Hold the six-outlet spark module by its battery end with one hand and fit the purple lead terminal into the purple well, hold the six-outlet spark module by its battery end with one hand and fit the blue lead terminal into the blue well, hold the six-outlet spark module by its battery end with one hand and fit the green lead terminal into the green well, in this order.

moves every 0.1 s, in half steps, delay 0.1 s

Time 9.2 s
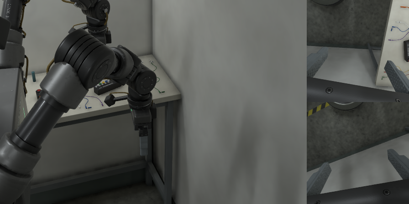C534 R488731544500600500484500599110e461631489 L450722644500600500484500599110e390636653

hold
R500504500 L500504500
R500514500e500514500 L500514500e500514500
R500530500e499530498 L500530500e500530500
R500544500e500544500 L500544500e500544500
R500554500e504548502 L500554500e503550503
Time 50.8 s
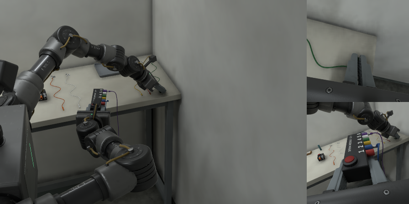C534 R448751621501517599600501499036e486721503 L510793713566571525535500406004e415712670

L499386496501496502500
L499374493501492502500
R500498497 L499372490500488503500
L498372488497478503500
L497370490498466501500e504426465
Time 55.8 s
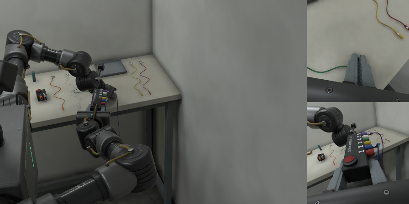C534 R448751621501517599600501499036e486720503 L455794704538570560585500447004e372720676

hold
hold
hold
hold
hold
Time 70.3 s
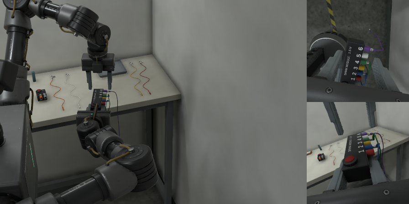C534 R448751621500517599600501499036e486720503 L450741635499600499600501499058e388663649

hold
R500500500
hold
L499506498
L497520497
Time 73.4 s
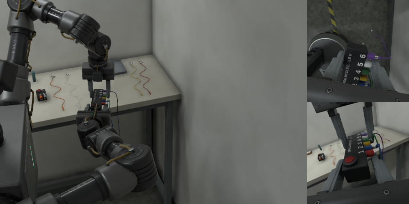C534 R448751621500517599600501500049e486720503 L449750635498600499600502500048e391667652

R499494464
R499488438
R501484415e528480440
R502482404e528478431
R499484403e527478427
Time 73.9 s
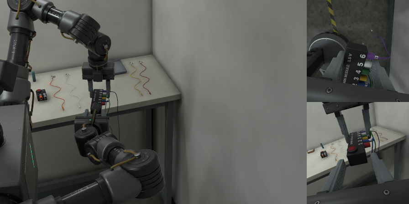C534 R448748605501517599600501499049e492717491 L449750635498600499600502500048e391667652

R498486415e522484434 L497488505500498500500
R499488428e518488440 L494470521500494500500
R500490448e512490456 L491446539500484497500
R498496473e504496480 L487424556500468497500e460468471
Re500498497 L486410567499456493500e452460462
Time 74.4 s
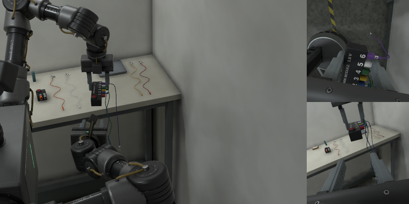C534 R448746589500517599600501499049e496714478 L448740642500600499599500511048e385664650

L487406574495450485500e445462457
L487408577495446478500e442478468
L483414582495444475500e449490480
L478430592495444478500e459492483
L470452607494444481500e467498492
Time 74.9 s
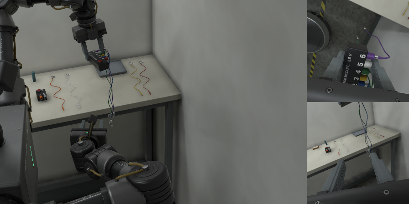C534 R448746589500517599600501500049e496714478 L445720660516599497585487551048e374659643

L463476613497446487500
L456494619498446491500e491512511
L453504621497444497500e508504506
L451506621497446500500e528502508
L449504619495448504500e556502513
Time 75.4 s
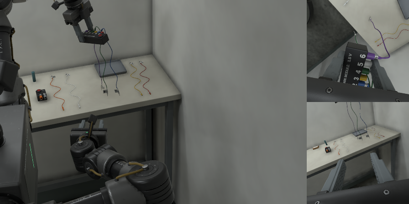C534 R448746589500517599600501500049e496714478 L434716689525597503550484585048e369660643

L447504616491448511500e595500513
L444504619489446518500e639508515
L444502619488444523500e661538529
L444506613490444525500e642586555
L448522605491444523500e591624583
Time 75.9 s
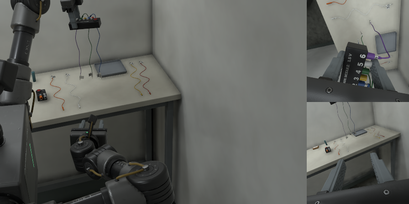C534 R448746589500517599600501499049e496714478 L420716719511599503507497600048e396663648

L456556584493444516500e539626583
L470594552495444510500e512592558
L491616518500446503500e506556532
L514620488500454500500e503530516
L528616468498464501500e478504508
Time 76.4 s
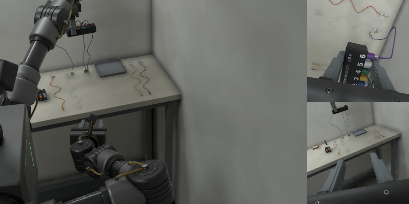C534 R448746589500517598600501500049e496714478 L414736734501600501460500592048e409687663

L539610453e439480505
L548600446e416474503
L554592443e426492508
L559594442502500499500
L561596445
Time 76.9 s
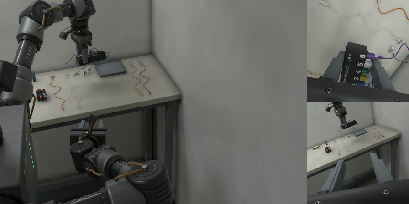C534 R447746589500517599600501500049e496714478 L425763722500600500449500586048e396686665

L555592448
L546584453
L539570459
L529556470
L520544480
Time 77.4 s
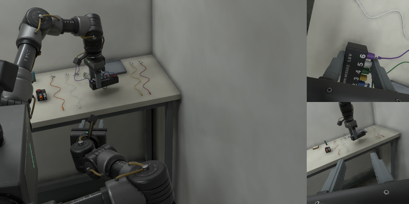C534 R448746589500517599600501500049e496714478 L438784710500600500449500586048e392695670

L511536488
L505528493
L503518497
L502512499
hold
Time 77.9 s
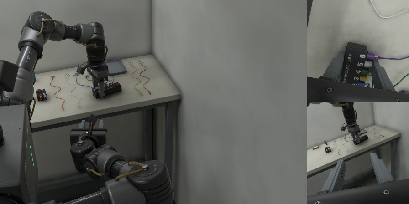C534 R448746589500517599600501500049e496714478 L440792707500600500449500586048e393700672

hold
hold
hold
hold
hold
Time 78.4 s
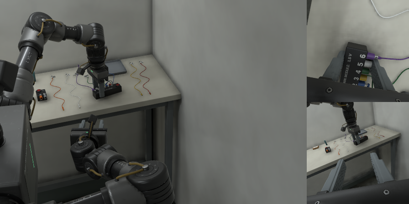C534 R448746589500517599600501500049e496714478 L440793707500600500449500586048e393700672

hold
hold
hold
hold
hold
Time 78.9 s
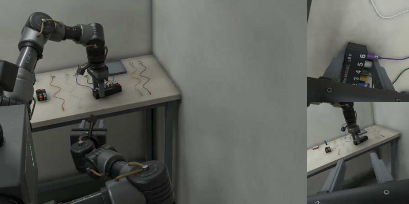C534 R448746589500517599600501500049e496714478 L440793707500600500449500586048e393700672

hold
hold
hold
hold
hold
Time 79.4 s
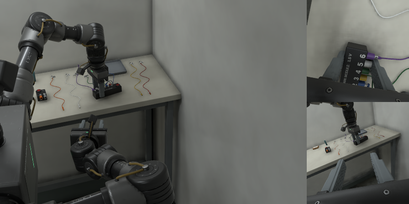C534 R448746589500517599600501500049e496714478 L440793707500600500449500586048e393700672

hold
hold
hold
hold
hold
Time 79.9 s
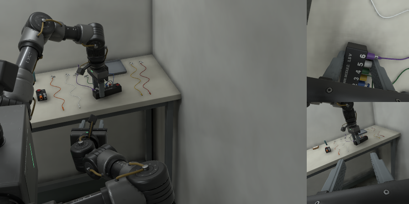C534 R448746589500517599600501500049e496714478 L440793707500600500449500586048e393700672

hold
hold
hold
hold
hold
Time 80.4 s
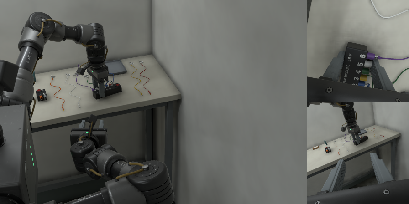C534 R448746589500517599600501500049e496714478 L440793707500600500449500586048e393700672

hold
hold
hold
hold
hold
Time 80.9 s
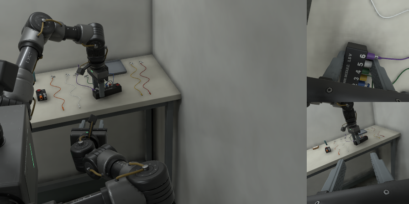C534 R448746589500517599600501500049e496714478 L440793707500600500449500586048e393700672

hold
hold
hold
hold
hold
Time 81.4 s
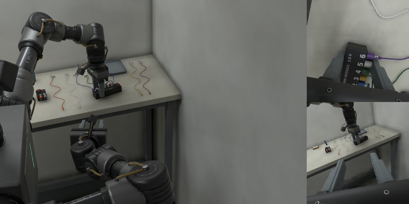C534 R448746589500517599600501500049e496714478 L440793707500600500449500586048e393700672

hold
hold
hold
hold
L500500500500500500510
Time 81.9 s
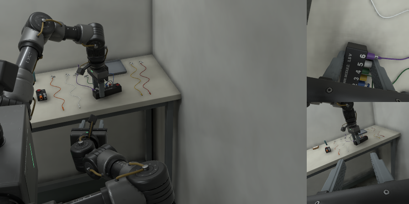C534 R448746589500517599600501500049e496714478 L440793707500600500449500586048e393700672

hold
hold
hold
L499500498
L499482498
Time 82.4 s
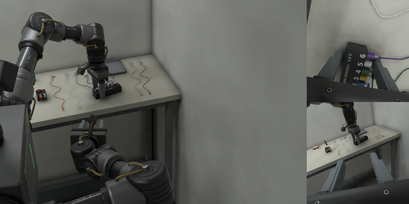C534 R448746589500517599600501500049e496714478 L440793708500600500449500586058e393700672

L499456498
L502422499
L500398500
L499392498
L499404498
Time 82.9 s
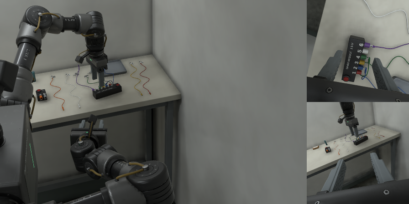C534 R448746589500517599600501500049e496714478 L440776708501600500449500586058e392693669

L502436499
L502472499
hold
hold
hold
